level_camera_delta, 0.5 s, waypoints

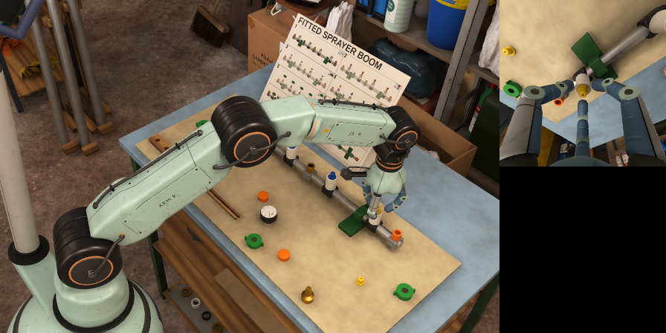R 309 1004 857, 0 100 0, 50 -1 87, 33, tips 0 -24 146, 21 12 146, -22 13 146. Base. Camera 1104, 0 71 70, 100 0 0

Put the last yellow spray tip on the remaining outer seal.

R496482487500500500501t500500500i500500500m499500500
